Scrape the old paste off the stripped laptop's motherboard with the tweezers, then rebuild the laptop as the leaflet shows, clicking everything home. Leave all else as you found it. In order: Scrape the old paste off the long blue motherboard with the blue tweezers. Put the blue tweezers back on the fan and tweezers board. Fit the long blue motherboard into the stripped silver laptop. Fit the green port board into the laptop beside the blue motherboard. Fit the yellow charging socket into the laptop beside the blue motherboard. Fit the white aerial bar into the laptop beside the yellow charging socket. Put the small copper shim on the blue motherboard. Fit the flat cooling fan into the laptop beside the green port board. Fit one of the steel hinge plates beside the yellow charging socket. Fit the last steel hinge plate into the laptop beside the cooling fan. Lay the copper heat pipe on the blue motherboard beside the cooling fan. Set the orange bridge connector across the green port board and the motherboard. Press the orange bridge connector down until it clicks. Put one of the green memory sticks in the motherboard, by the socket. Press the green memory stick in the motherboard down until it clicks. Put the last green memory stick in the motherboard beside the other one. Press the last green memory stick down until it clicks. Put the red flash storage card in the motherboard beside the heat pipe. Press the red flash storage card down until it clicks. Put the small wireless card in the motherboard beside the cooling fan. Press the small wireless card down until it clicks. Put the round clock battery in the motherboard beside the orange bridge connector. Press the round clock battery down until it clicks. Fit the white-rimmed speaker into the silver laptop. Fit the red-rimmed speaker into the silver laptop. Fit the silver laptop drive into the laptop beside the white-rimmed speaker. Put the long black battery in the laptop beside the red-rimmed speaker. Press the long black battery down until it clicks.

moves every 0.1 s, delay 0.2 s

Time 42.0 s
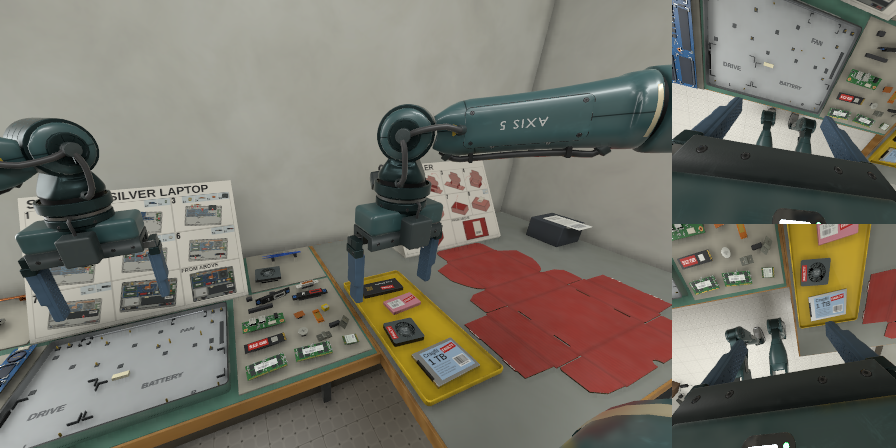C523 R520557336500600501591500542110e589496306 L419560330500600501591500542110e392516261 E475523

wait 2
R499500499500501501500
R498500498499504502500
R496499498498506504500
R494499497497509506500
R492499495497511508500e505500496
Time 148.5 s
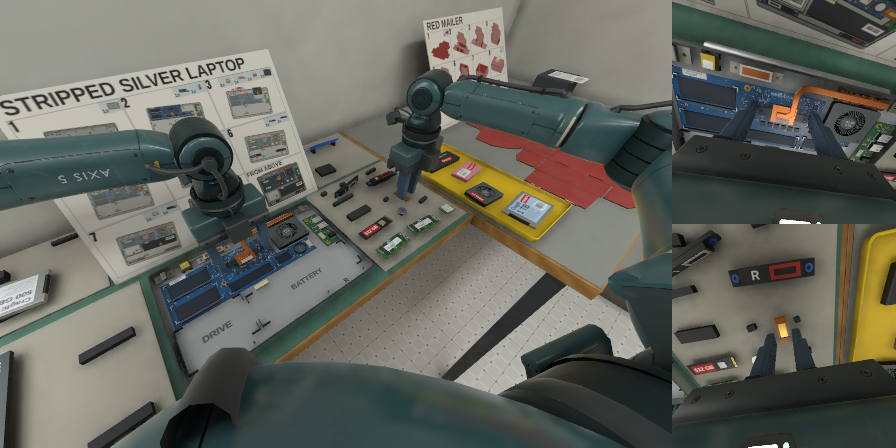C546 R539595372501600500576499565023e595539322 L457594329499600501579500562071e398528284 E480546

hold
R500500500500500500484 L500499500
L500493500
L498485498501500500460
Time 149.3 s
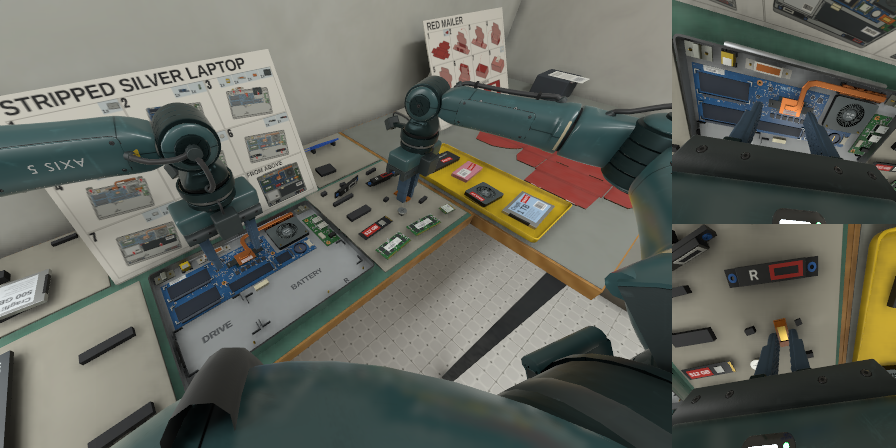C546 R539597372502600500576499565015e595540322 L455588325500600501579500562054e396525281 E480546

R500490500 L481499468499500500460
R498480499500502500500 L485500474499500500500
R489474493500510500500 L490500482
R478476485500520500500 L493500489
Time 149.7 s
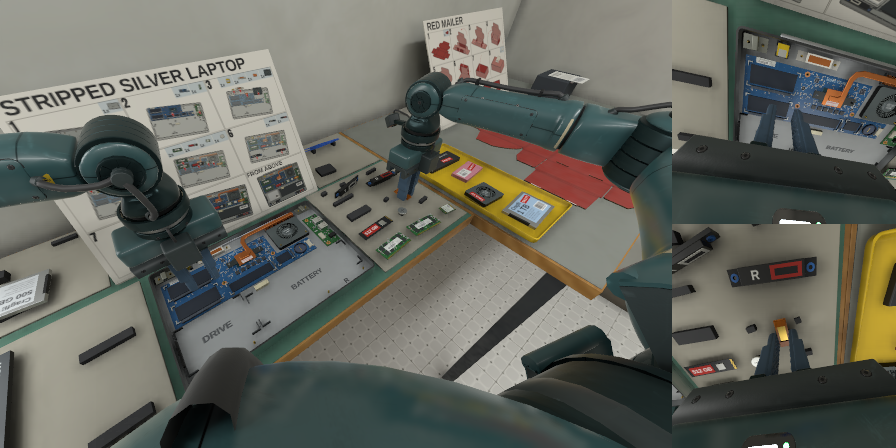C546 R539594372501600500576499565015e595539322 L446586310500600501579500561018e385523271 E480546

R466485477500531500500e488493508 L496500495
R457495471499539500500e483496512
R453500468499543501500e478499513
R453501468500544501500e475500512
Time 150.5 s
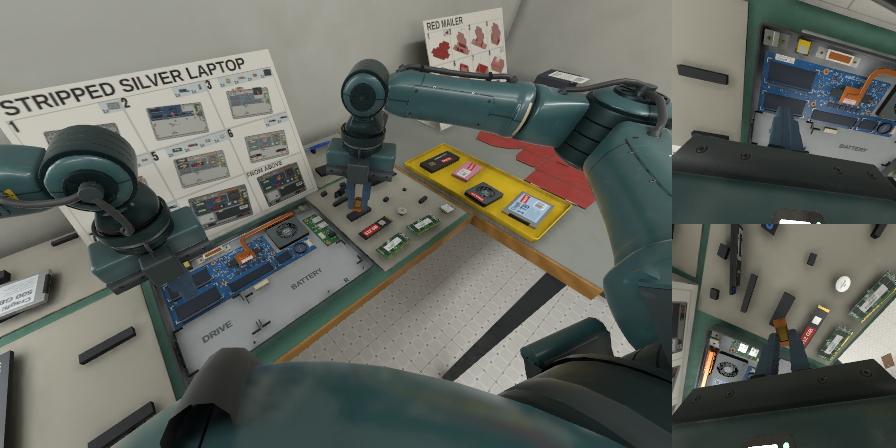C546 R508586351501600501596499472015e581535330 L444586306500600500579500561000e381523266 E480546

R464505476500534501500
R473508482500526500500
R485511490500515500500
R495512496
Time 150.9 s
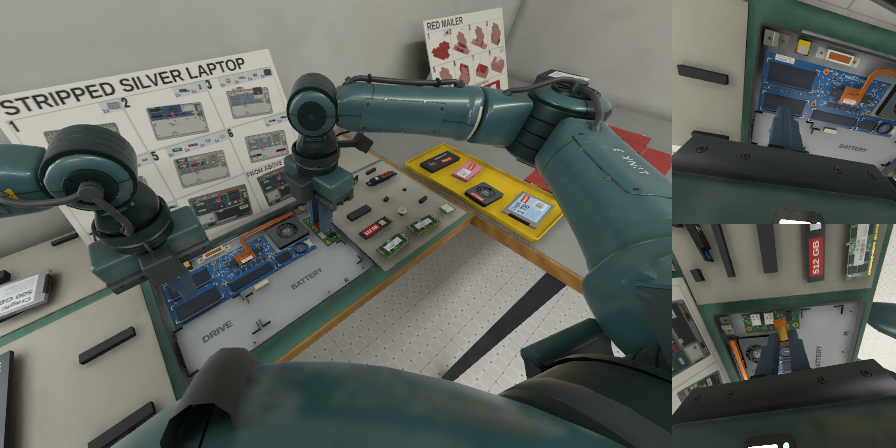C546 R491587340501600501568500427015e567536335 L444586306500600500579500561000e381523266 E480546

R500508499500501501500
hold
hold
hold
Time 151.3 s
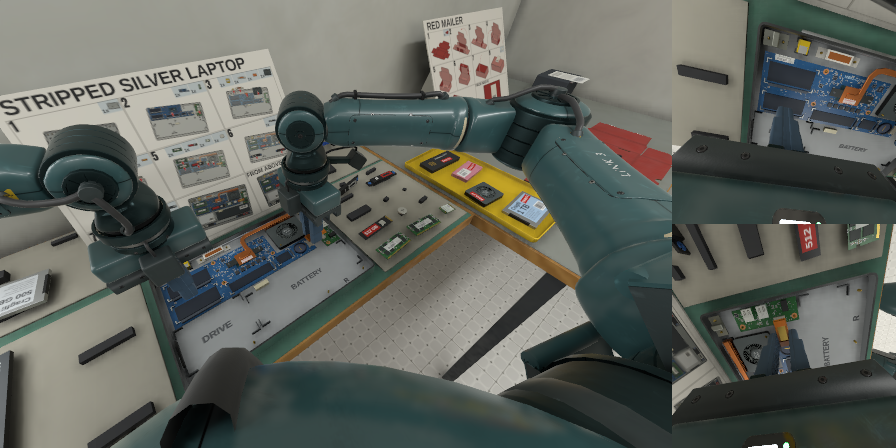C546 R488591338500600501561501421015e563538335 L444586306500600500579500561000e381523266 E480546

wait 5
R500501500
R500503500
R500505500500501499500
R500506500
R500507499500500500500
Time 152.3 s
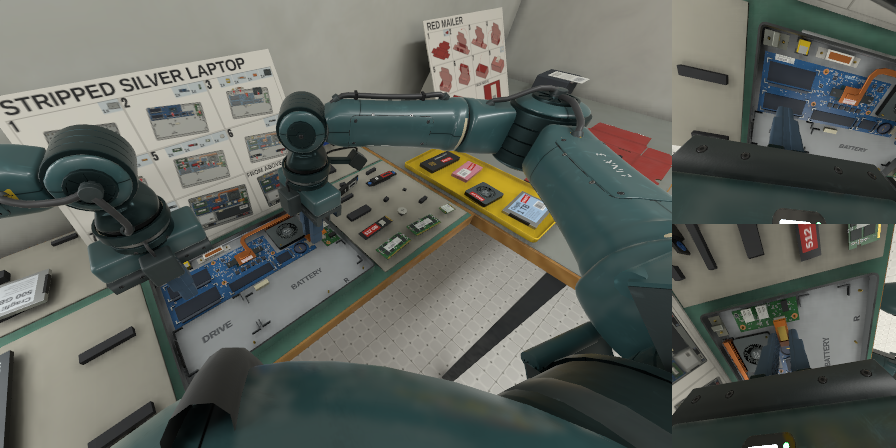C546 R488592338500600501561501421015e564538335 L444586306500600500579500561000e381523266 E480546

R500506500
R500504500
hold
hold
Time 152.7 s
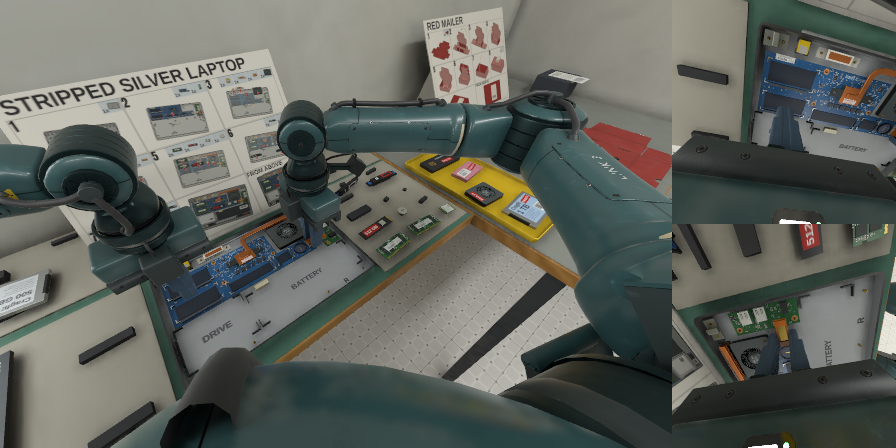C546 R488594338501600501561500421015e563540335 L444586306500600500579500561000e381523266 E480546

R500501500 L500507500
R500500500499500500510 L500513500
R500500500499500500504 L500514500
R500500500500500500500 L501511500
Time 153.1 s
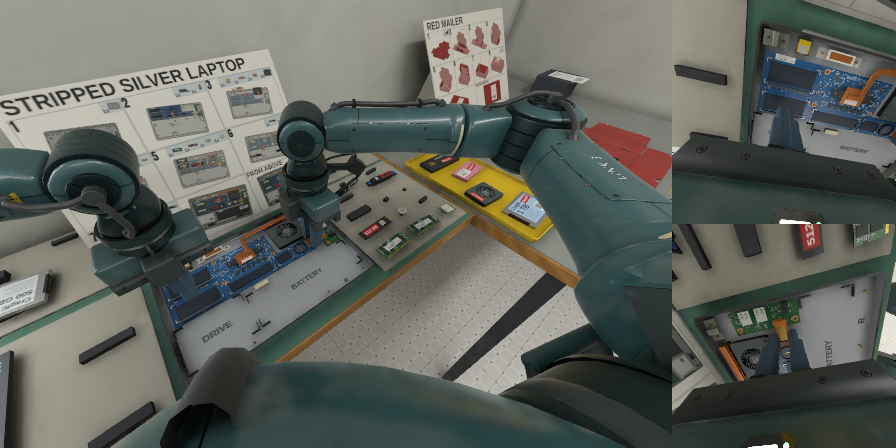C546 R488594338501600501561500420020e563540335 L444589306500600500579500561000e381525266 E480546

L500509500
L500508500
L500507500
R500499500 L500506500
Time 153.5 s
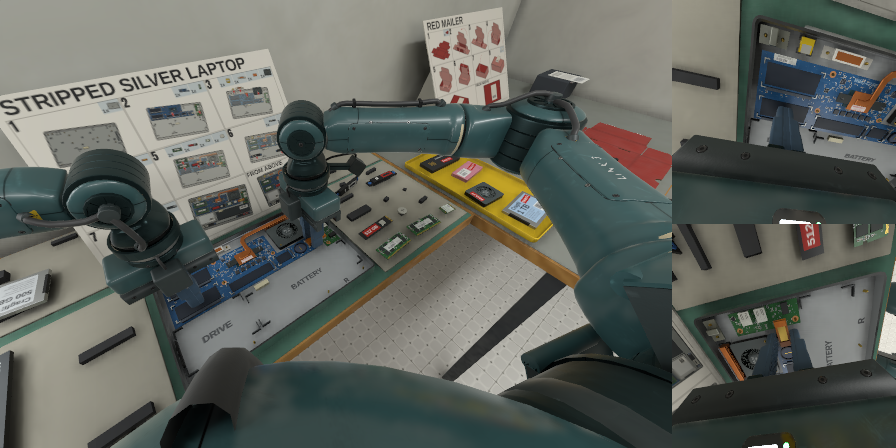C546 R488594338501600501561500420019e563540335 L444593306500600500579500561000e381527267 E480546

R500496500
R500494500500500500481
R500495500
hold
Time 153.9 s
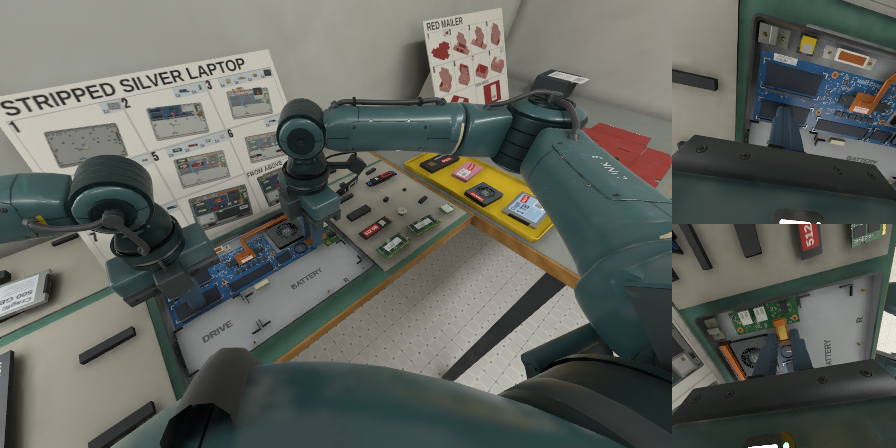C546 R488593338501600501561500421018e563540335 L444594306500600500579500561000e381527267 E480546

hold
R500501501
R502504503
R504506504
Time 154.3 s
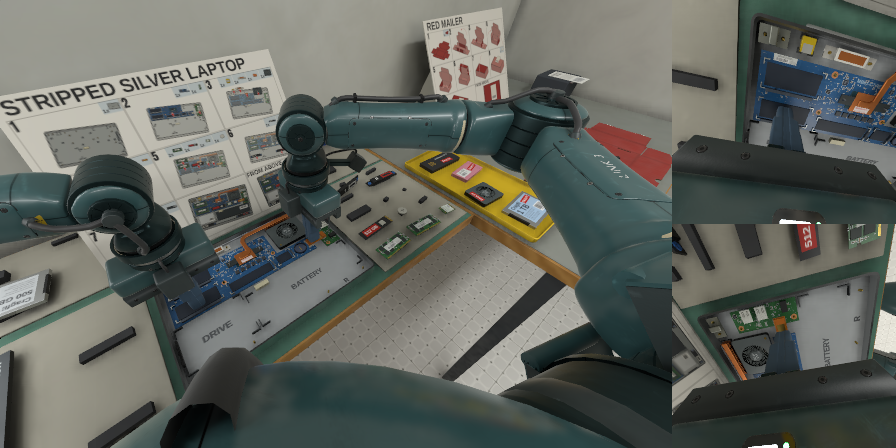C546 R488592338501600501561500421000e563539335 L444594306500600500579500561000e381527267 E480546

R503504503
R502503502
hold
hold
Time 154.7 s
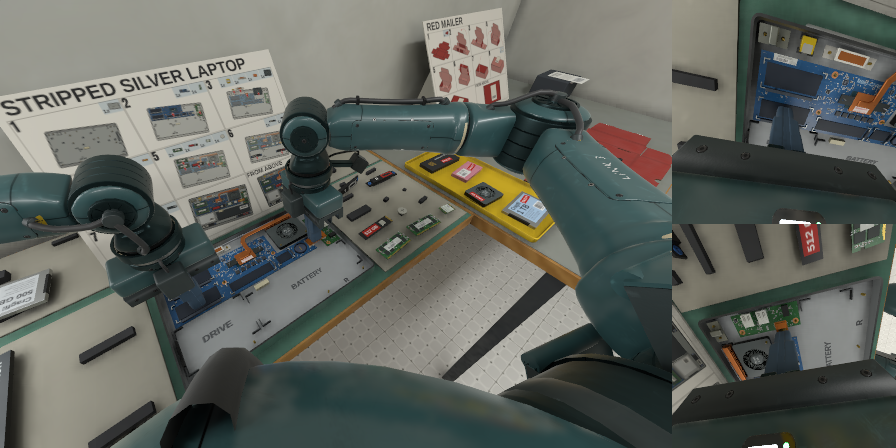C546 R489593339500600501561500421000e564540335 L444594306500600501579500561000e381527267 E480546

R501496501
R502490502e502492500
R503486504e503489500
R506486505
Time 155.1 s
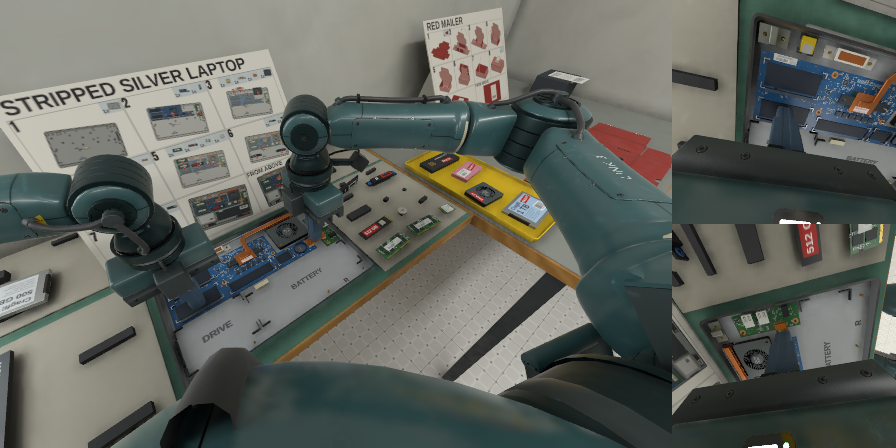C546 R490592339501600501561500420000e564539335 L444594306500600500579500561000e381527267 E480546

R507492506
R506497505
R504500503
hold
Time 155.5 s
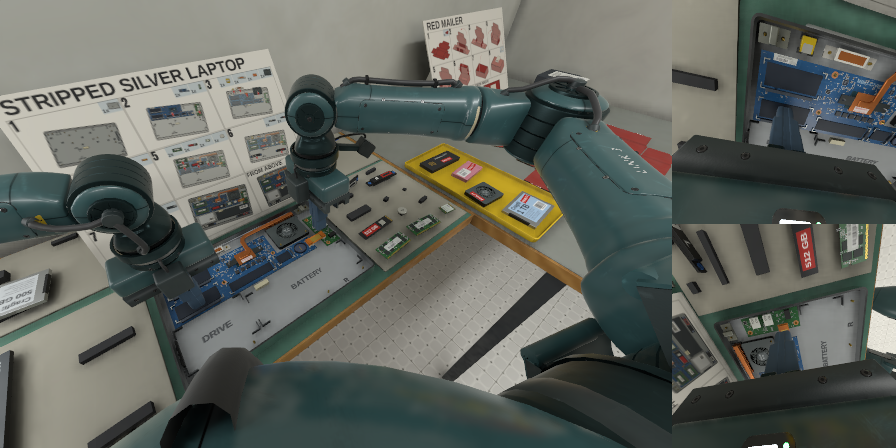C546 R492587341501600501561500420000e566536335 L444594306500600500579500561000e381527267 E480546

hold
hold
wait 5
R495506497
R492512494
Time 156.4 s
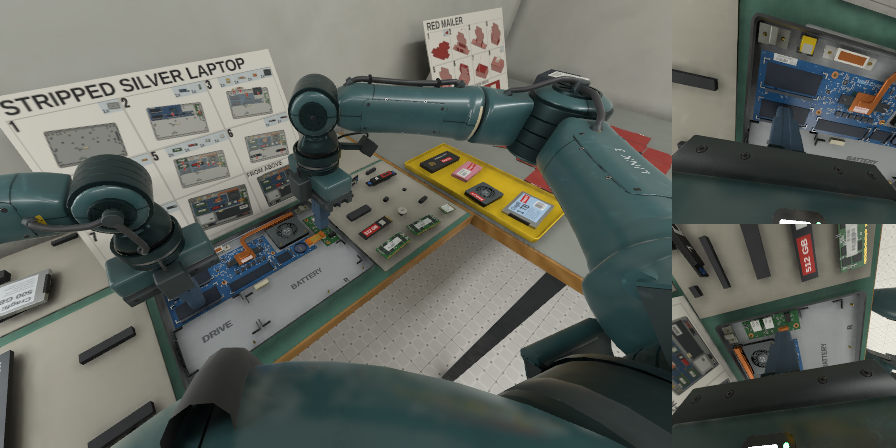C546 R493587341501600501561500420000e567536335 L444594306500600500579500561000e381527267 E480546

R492513494
R494509496500499501500
R496508498
R499507499500500500500
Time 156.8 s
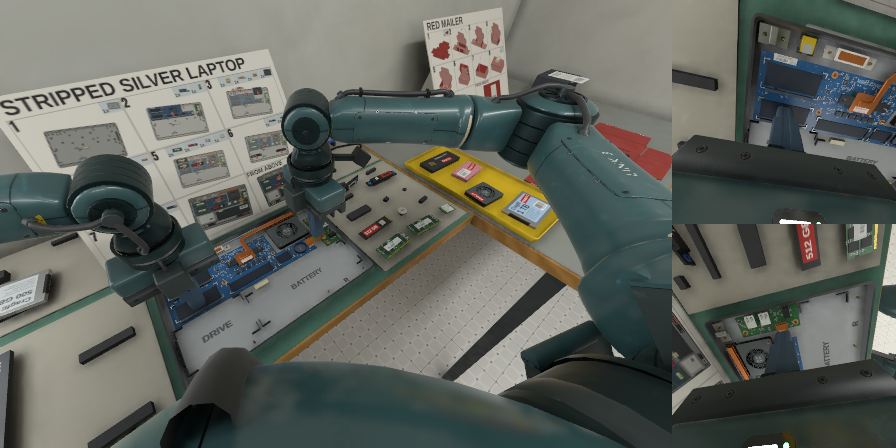C546 R490591339501600501561500421000e565538335 L444594306500600500579500561000e381527267 E480546

R500505500
hold
R501503501500501500500
R501503501500502500500
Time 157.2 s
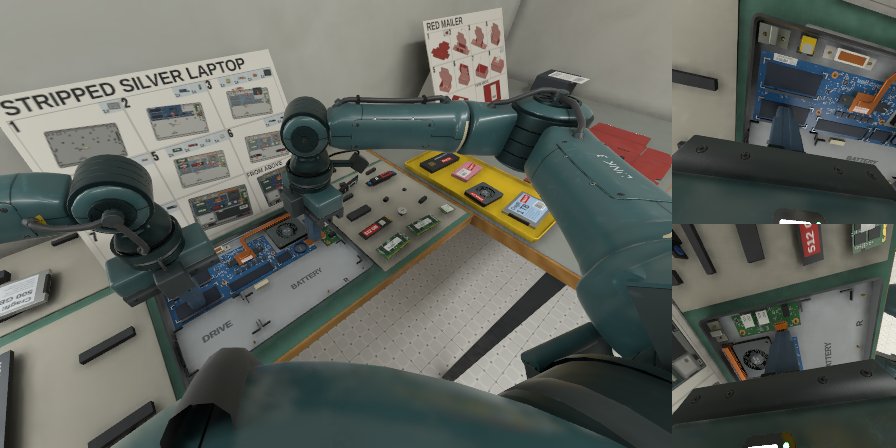C546 R489593339500600501561501421000e564539335 L444594306500600501579500561000e381527267 E480546

hold
R502503501500502499500
hold
hold
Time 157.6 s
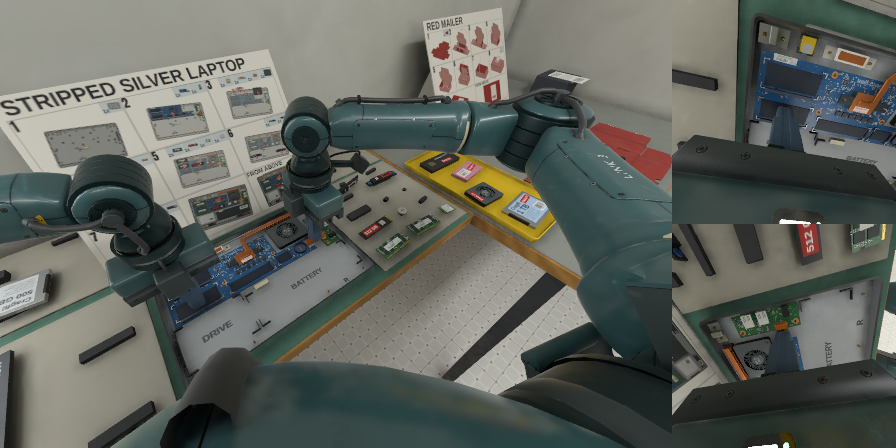C546 R489593339500600501560501420000e565539335 L444594306500600501579500561000e381527267 E480546

R501503500
hold
R500503501
hold
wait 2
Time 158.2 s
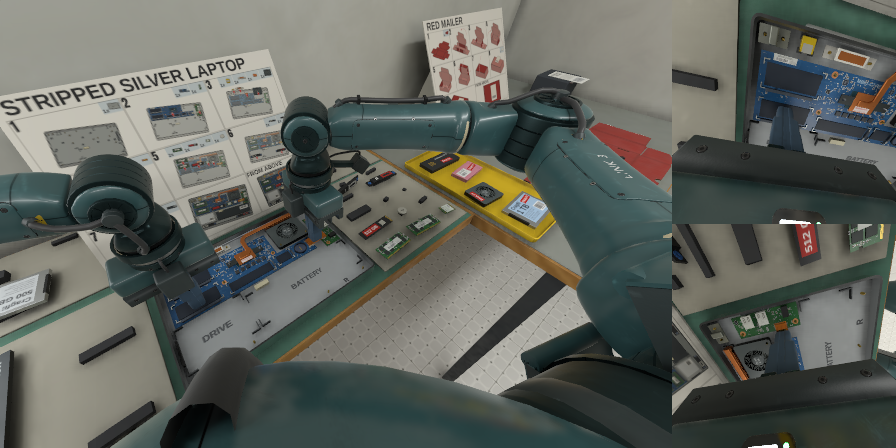C546 R489593339500600501559501419000e565539335 L444594306500600501579500561000e381527267 E480546

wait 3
R501508500
R501513500
R501516500
R501519500
R501517500
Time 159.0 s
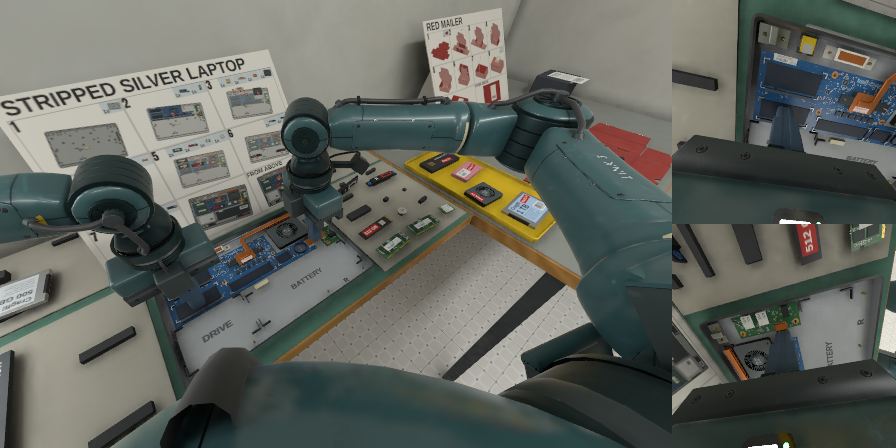C546 R489594339500600502559501419000e565539335 L444594307500600501579500561000e381528267 E480546

hold
hold
R501507500 L499495500
R502497500 L497486499499499500500e499489496
R508484499499499500500 L484477496500494500500
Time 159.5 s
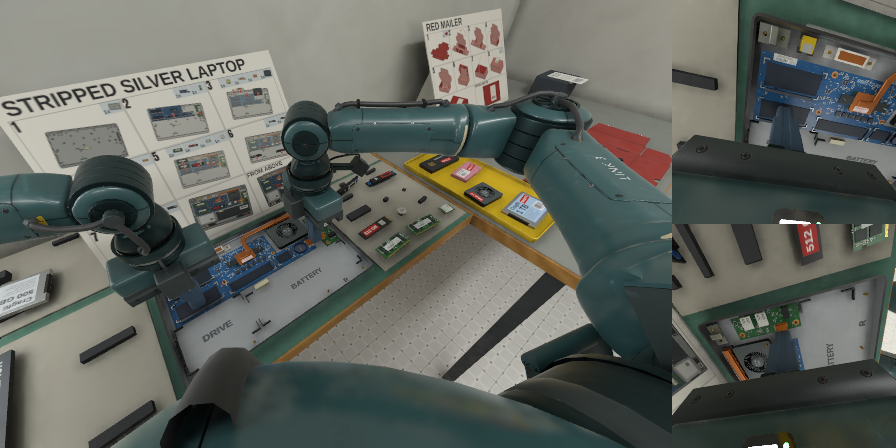C546 R489594339500600502559502419000e564540336 L444594307500600501579500561000e381528268 E480546

R518472499500499501537 L469475489500487500500
R536479497500498500500e535488492 L457480484500482500500
R552493496500496499500e550495485 L450486481500480500500
R558500496500495500500e555500479 L447488480500479500500
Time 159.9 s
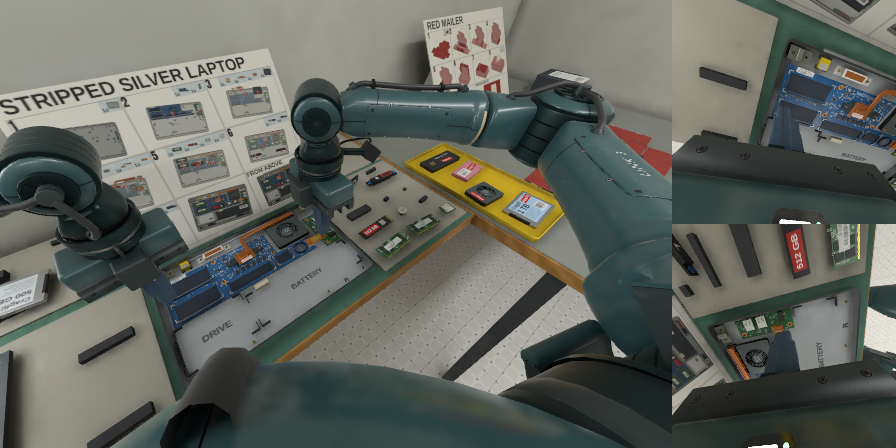C546 R495587338500600501560501420003e568537334 L435585303500600501571500571000e377523260 E480546

R555500495499496500500e552501475 L446488480499478500500
R546500496499497500500e543500476 L446488480499478500500
R537502497500497499500e532500479 L447489481499478501500
R523505498500498499500e519501486 L449490482499479501500
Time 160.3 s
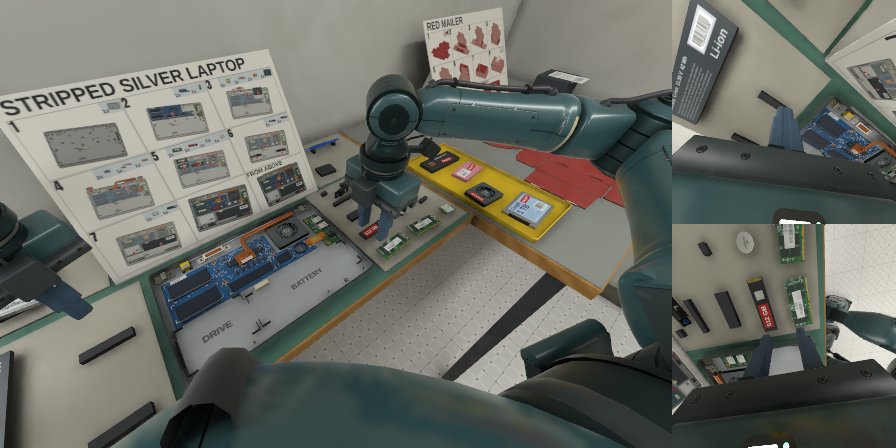C546 R519586336500600501564500423037e590536325 L412579294501600500545499589000e368524237 E480546

R510508499 L453490483500481501500
R503506500 L461492486500484501500
L470493489500488500500
L479495493500492500500
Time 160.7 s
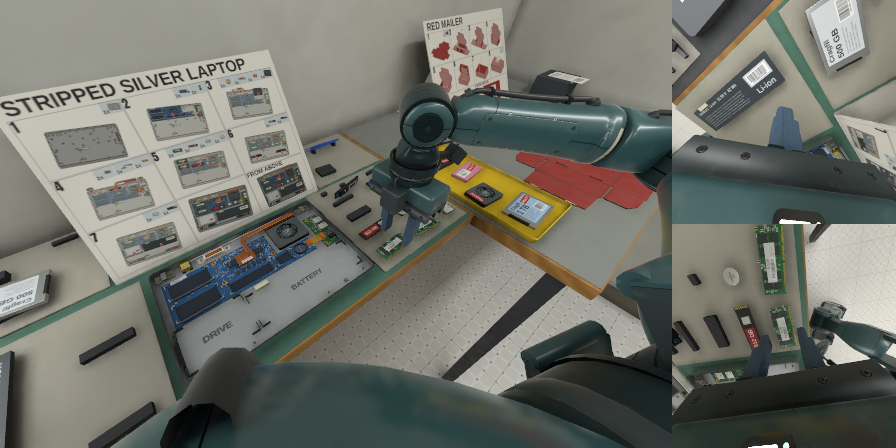C546 R527589336501600500566500425037e600537319 L391575287501600501517499599000e366528218 E480546

L486497495500494501500
L493499498
hold
L500500500
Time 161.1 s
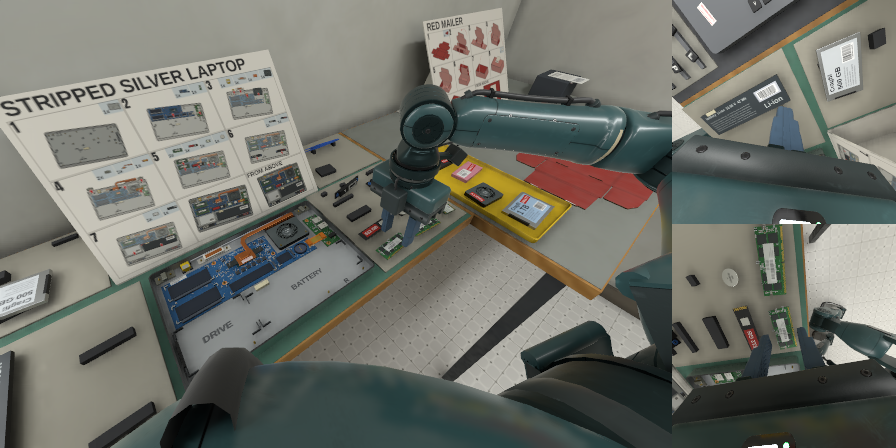C546 R527589336501600500566500425037e600537319 L383573284500600501505499600000e366530212 E480546

hold
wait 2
R500509500
R500516500
R500517500
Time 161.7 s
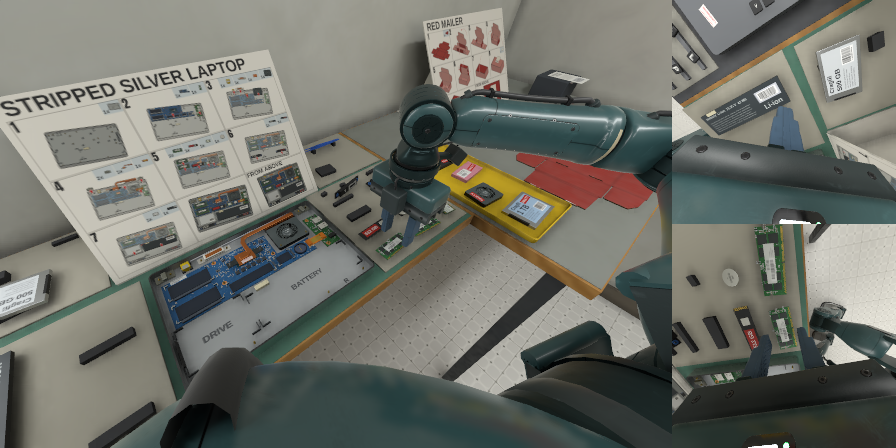C546 R527590336501600501566500425037e600537319 L383573284500600501505499600000e366530212 E480546

R500513500
R500507500
hold
hold
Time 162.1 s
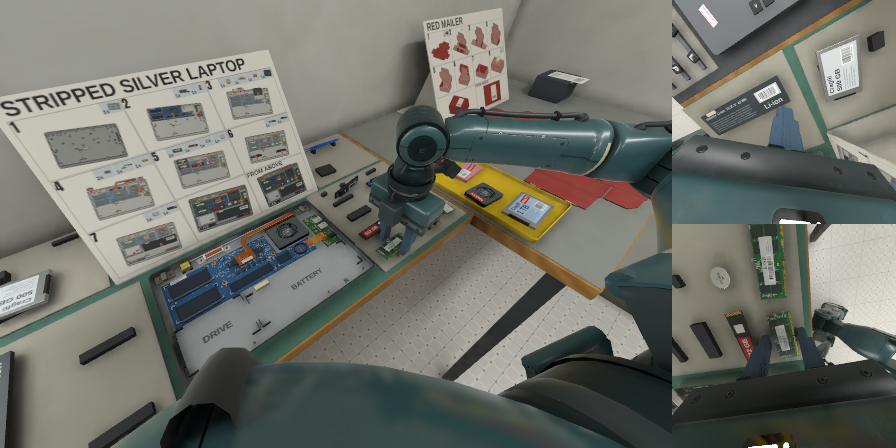C546 R527595336501600500566500425037e600539319 L383573284500600500505500600000e366530212 E480546

R500500500500499500481
hold
R500500500500500500500
hold
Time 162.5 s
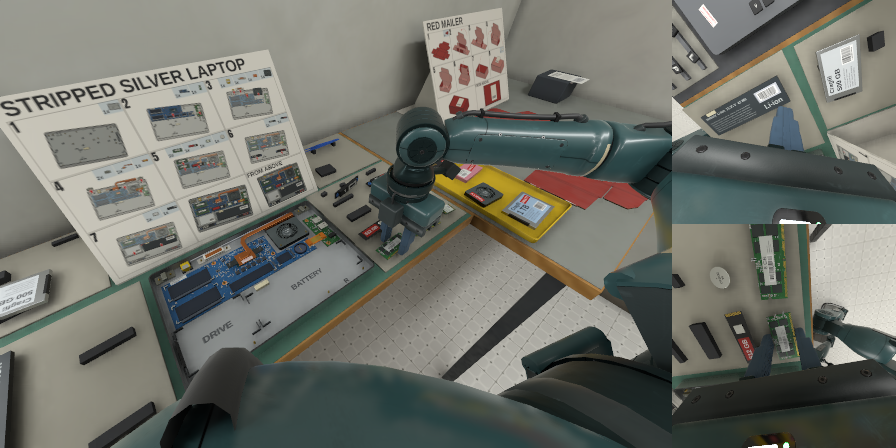C546 R527595336501600501567500426030e600539319 L383573284500600500505500600000e366530212 E480546

R500499500
R500491500
R497482499
R483479496
R466481492500501500500
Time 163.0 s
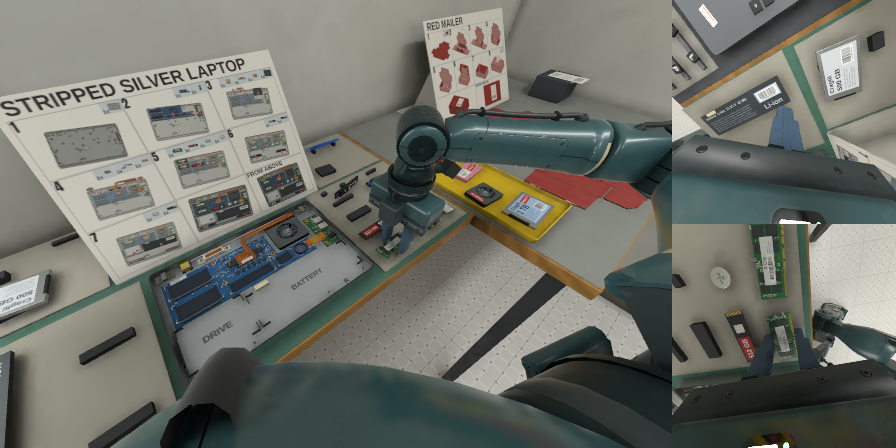C546 R527594336501600500567500425029e600539319 L383573284500600500505500600000e366530211 E480546

R452489489e457494528
R445496487500501500500e448496528
R442500486500501500500e443497524
R441500486500502500500
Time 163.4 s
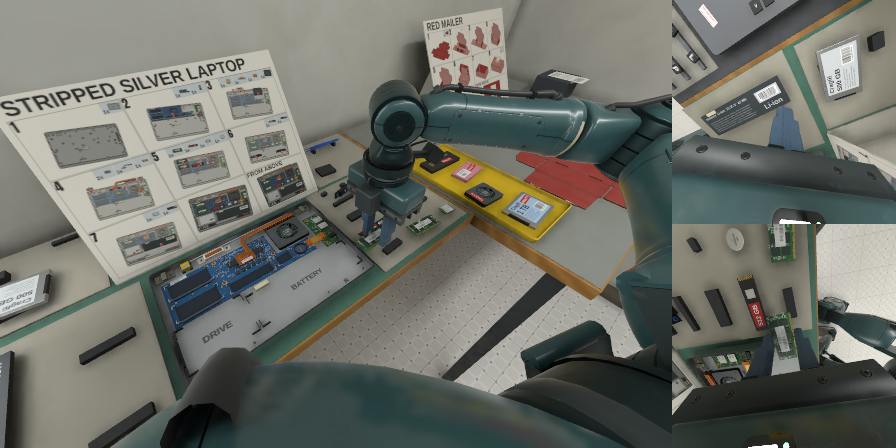C546 R514587333501600501566500425029e589536326 L383573284500600500505500600000e366530212 E480546

R442500486
R442500486500501501500
R442500487500501501500
R441500487500502501500
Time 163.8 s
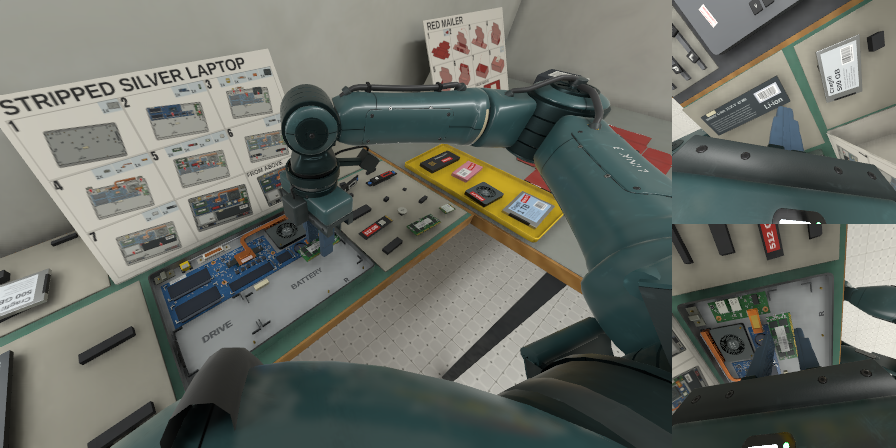C546 R489586327502600501564499423029e563535335 L383573284500600500505500600000e366530212 E480546

R441501486e442498494
R442501486e443496489 Le500498499
R445500488501501501500
R449501489
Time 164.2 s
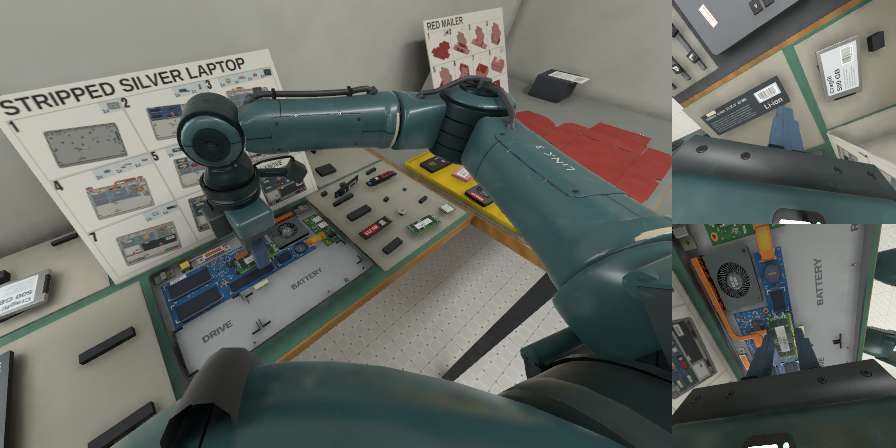C546 R464587321501600500562499422029e537536335 L383573284500600500505500600000e366530212 E480546

R458505491500501501500
R470510494
R484513498
R494512500
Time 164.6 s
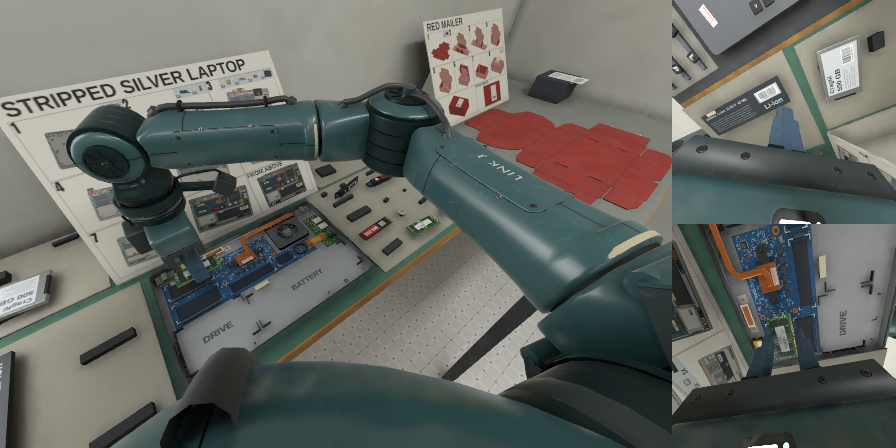C546 R442588316501600501561500421029e516536328 L383573284500600500505500600000e366530212 E480546

R500507501
hold
hold
R500500500
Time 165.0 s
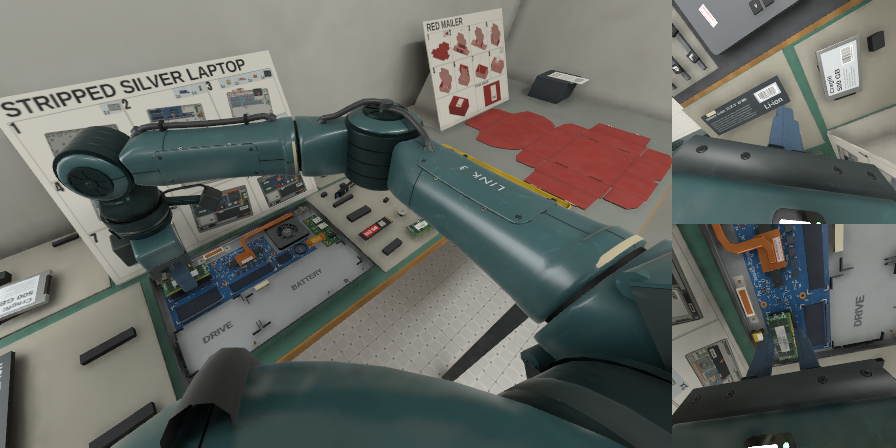C546 R438592315500600500561500421029e512538326 L383573284500600500505500600000e366530211 E480546

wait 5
R500501500
R500503500501501500500
R500505500
R500505500
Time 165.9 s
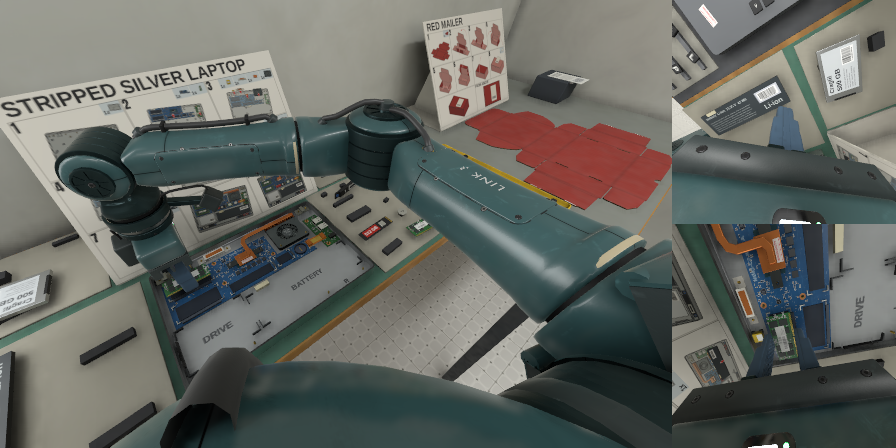C546 R438592315500600501561500421029e512538326 L383573284500600500505500600000e366530211 E480546

R500505500
R500505501
hold
hold
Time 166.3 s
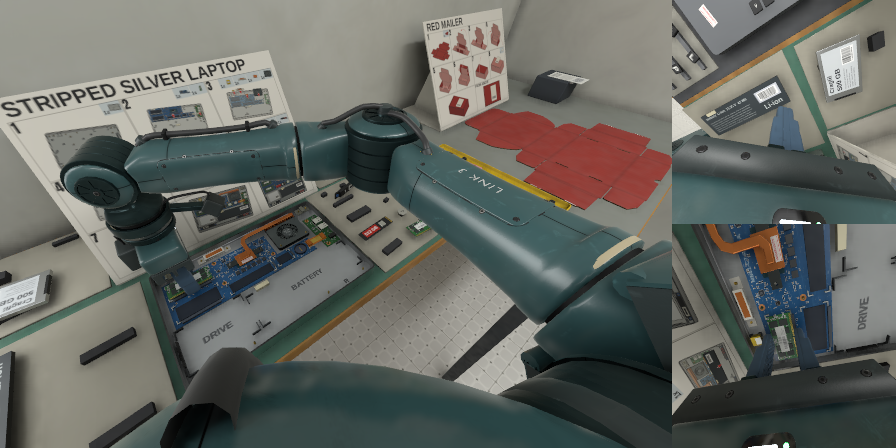C546 R438595315500600501561501421029e512539326 L383573284500600500505500600000e366530211 E480546

hold
R500501500
R500500501500500500510
R500500501500500500504
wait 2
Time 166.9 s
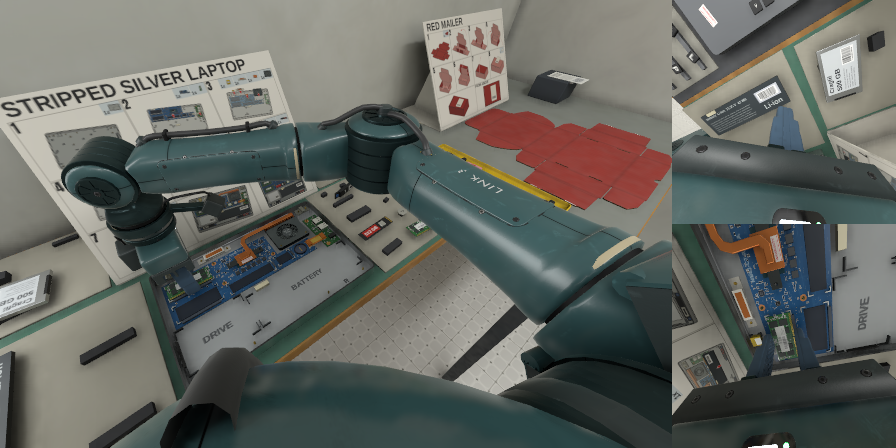C546 R438595315500600501561501421030e512540326 L383573284500600500505500600000e366530211 E480546

hold
R500497500
R500494500500500500467
hold
R500498500
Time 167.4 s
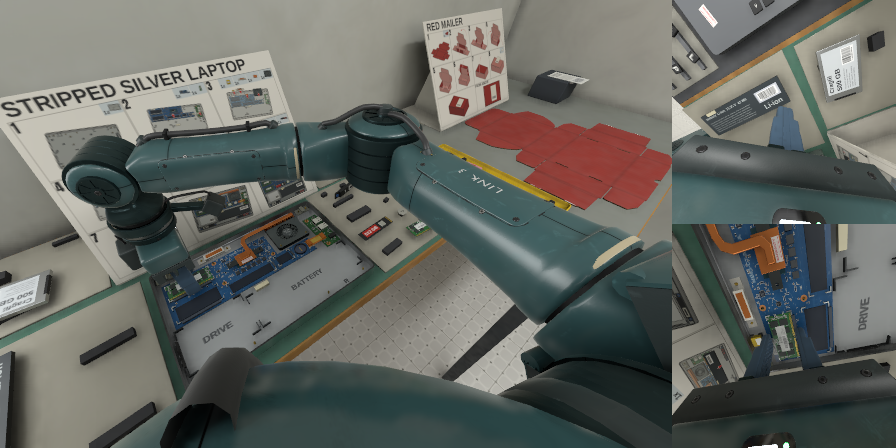C546 R438594316500600501561501421033e513539326 L383573284500600500505500600000e366530211 E480546

hold
hold
hold
R500501500
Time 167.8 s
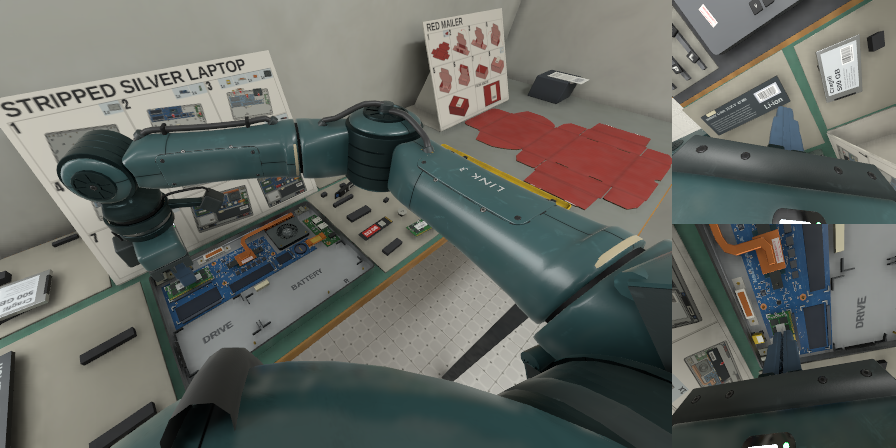C546 R438593316500600501561501420000e513539326 L383573284500600500505500600000e366530211 E480546

R499504499
R498506499
hold
R500502500
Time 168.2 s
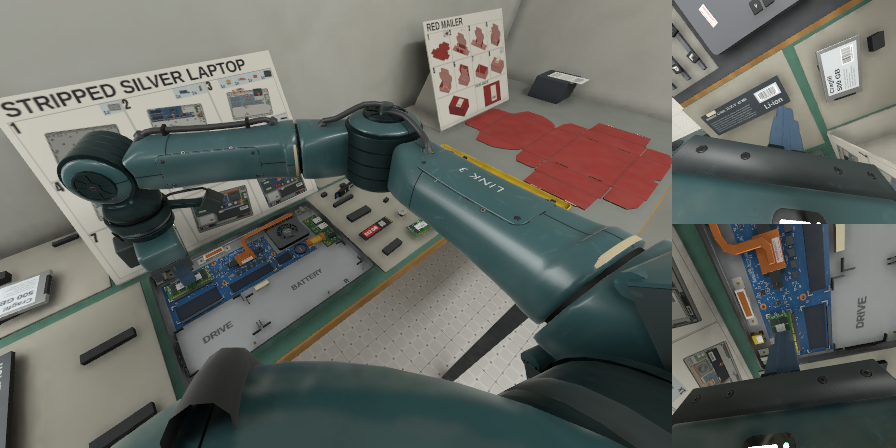C546 R438594315500600501561501421000e512539326 L383573284500600500505500600000e366530211 E480546

R500502500
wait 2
R500506500
R500511500e500503500
R500515500e501505500
R500519500e501506500
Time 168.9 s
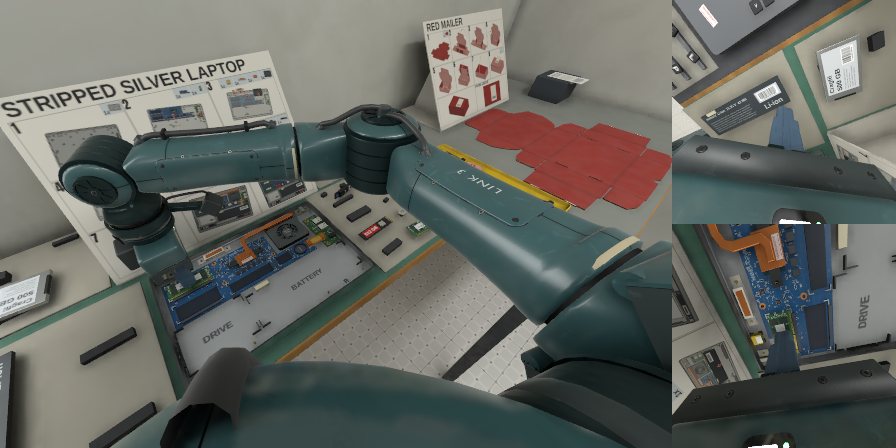C546 R438594315500600501561501420000e512540326 L383573284500600501505499600000e366530212 E480546

Re499508499
L499501501499500499500
R500518500
hold
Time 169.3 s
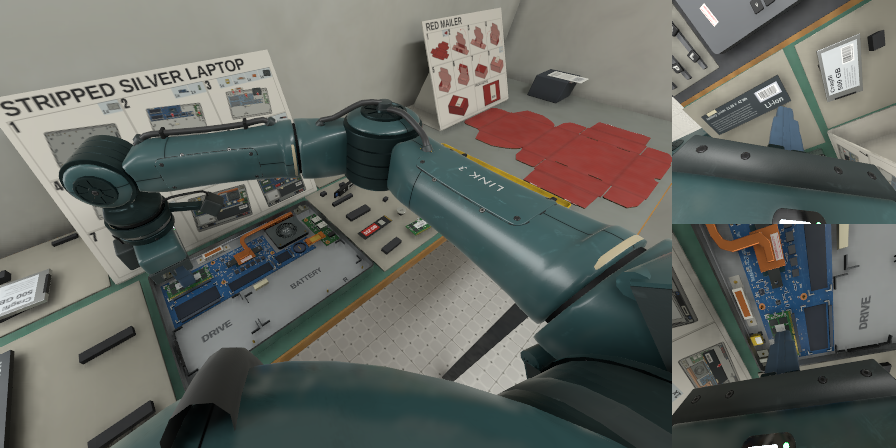C546 R437595316500600502561502421000e512539326 L383573284500600501505499600000e366530212 E480546

hold
hold
R500509500
R501499500
R505485502
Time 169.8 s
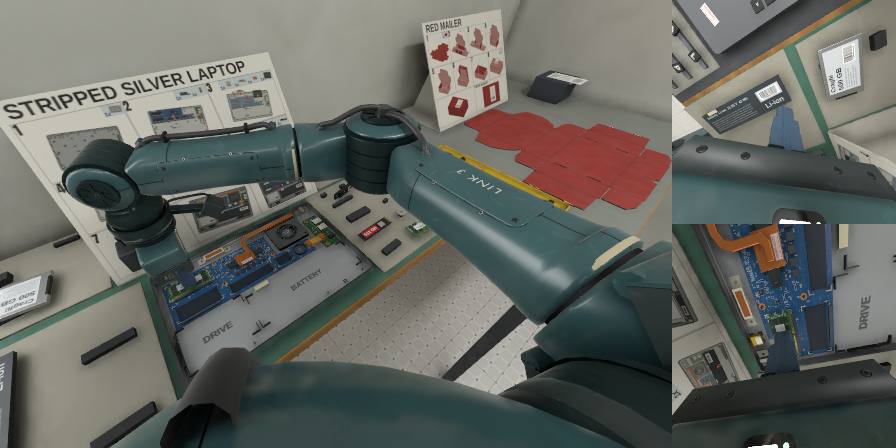C546 R437595316500600502561501421000e512539326 L383574284500600500505500600000e365530212 E480546

R514473504500500500537
R531478510
R547492515500501500500e547495520
R556499518e556499520
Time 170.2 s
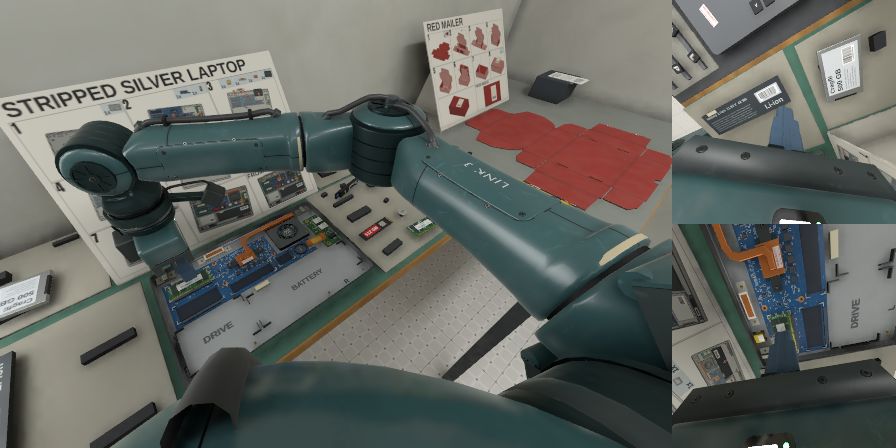C546 R441589316500600501561501421000e515537327 L383573284501600500505500600000e366530212 E480546

R558500518499502500500e557501514
R557501518e558502511
R557501518500501499500e556501505
R557500518500501499500e558500501 L500500500
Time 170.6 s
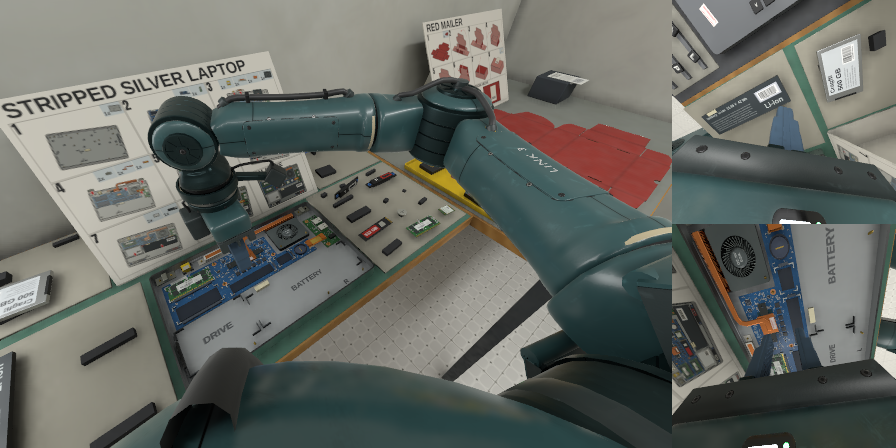C546 R462586323500600501559501419037e537535335 L383573284501600500505500600000e366530212 E480546

R557501518e557500496
R557500518500501499500
R557501518500502499500
R556500518
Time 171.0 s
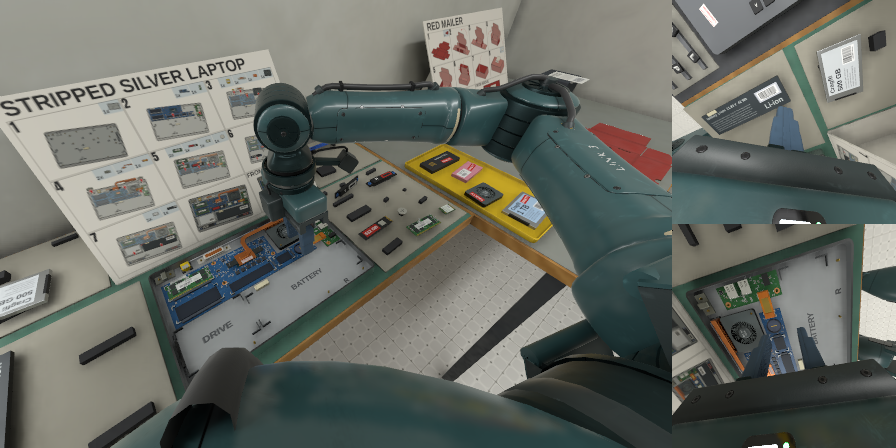C546 R487586331500600501558501419037e562535335 L383573284501600500505500600000e366530212 E480546

R556500519499501500500
R556500519499501500500
R556501518500502500500e546499473
R553501517e540498472
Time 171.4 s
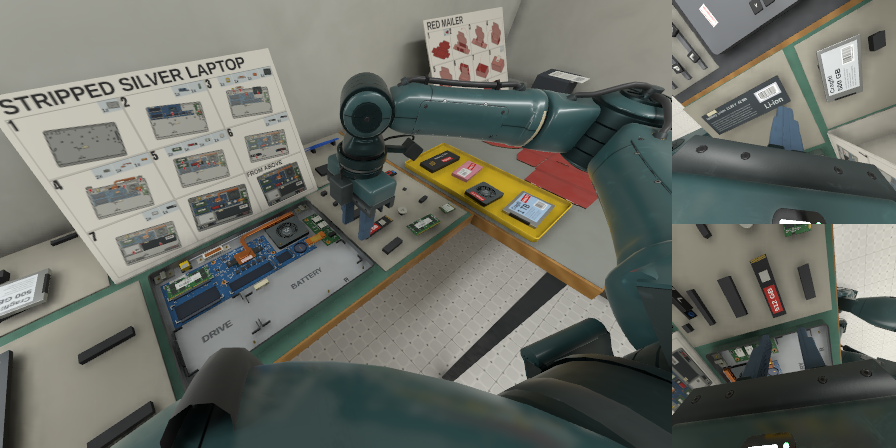C546 R511586338500600501556500417037e586536328 L383572284501600500505500600000e366530212 E480546

R549500516500501499500e533498473
R542500514500501499500
R533501511
R520505507
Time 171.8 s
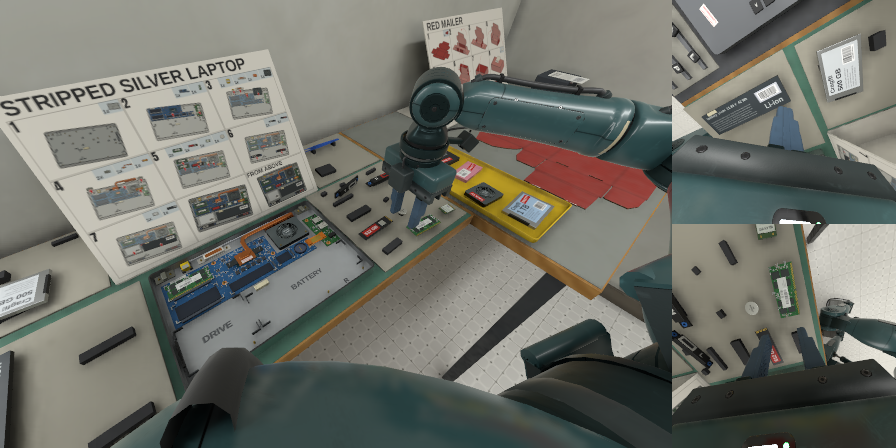C546 R534587346500600500555500416037e603536316 L383573284501600500505500600000e366530212 E480546

R509508503
hold
R501502500
hold
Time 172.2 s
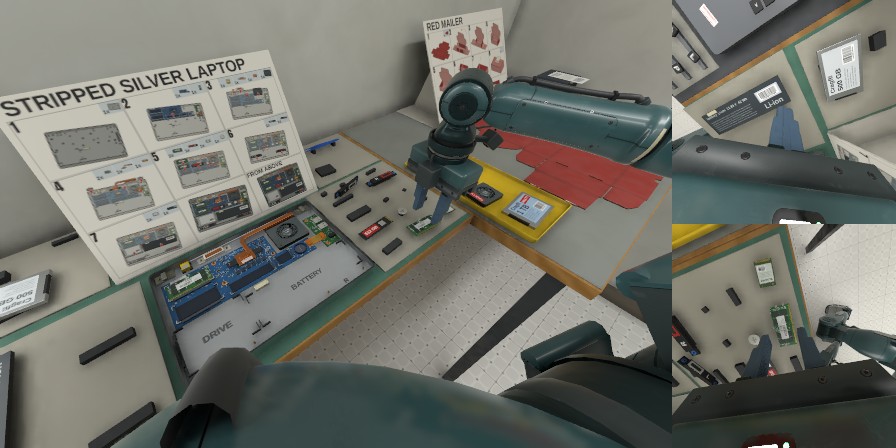C546 R544588349501600500554500416037e609537310 L383573284501600500505500600000e366530212 E480546

hold
hold
R499500500
hold
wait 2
